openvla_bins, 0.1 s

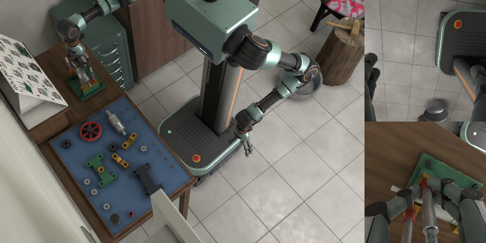R -479 -279 1889, 2 47 88, 93 32 -19, 8, tips 0 -14 145, 12 11 146, -12 12 146. L 264 100 1906, -2 46 89, -68 -66 32, 126, tips 0 75 145, 12 -74 147, -12 -74 147. Base. Camera 2446, 2 -46 -89

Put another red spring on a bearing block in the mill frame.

128 128 128 128 128 128 24 128 127 128 128 130 128 128 130 128 128 128 128 128 128 128 255 128 128 128 128 128 128 128 128 128 128 128 128
